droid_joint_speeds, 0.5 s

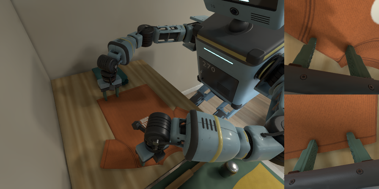R joints 120 18 -101 53 -84 80 -60, 664 -175 14, 0 0 -100, 100 8 0, 56. L joints 117 28 -95 68 90 -83 -44, 630 207 14, 0 -1 -100, -100 -9 1, 56. Torso joints 353. Base. Camera 784 356 536, -38 -63 -68, -89 45 8

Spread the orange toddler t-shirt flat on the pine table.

[0.00, 0.00, 0.00, 0.01, -0.01, 0.00, 0.01, 0.63, 0.00, 0.01, 0.00, 0.01, 0.00, 0.01, 0.00, 0.63, 0.000, 0.000, 0.000, 0.000]
